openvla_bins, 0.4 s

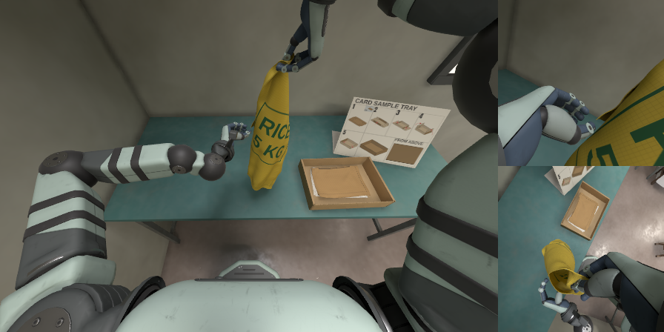R 74 -225 365, -64 18 75, 68 60 43, 0, tips 13 41 104, 20 44 106, 3 39 105, -11 38 102. L -8 -119 558, 79 -29 54, 58 64 -51, 13, tips 13 -28 103, 17 -54 104, 3 -54 104, -11 -56 102. Base. Head 0 55. Camera 1548, 0 -57 -82

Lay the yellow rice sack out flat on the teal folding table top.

128 128 128 128 128 128 2 128 128 128 128 128 128 128 128 128 128 128 128 137 119 128 129 122 120 58 128 131 129 128 127 129 128 127 129 128 128 128 128 128 128 128 128
